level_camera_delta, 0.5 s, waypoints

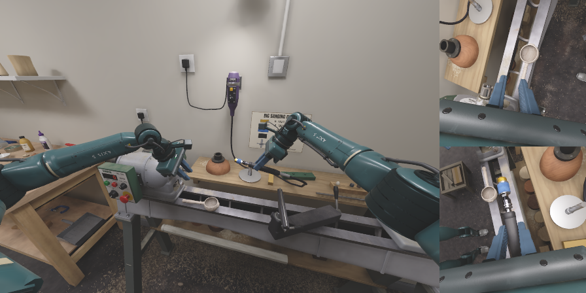R 149 316 487, -50 85 15, 29 1 96, 20. L -122 332 454, 40 86 32, -17 41 -90, 23. Base. Head 18 26. Camera 510, 0 43 90, 100 0 0

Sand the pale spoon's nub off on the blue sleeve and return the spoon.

R500500500500500500480 L496610496500500500500 B500500500
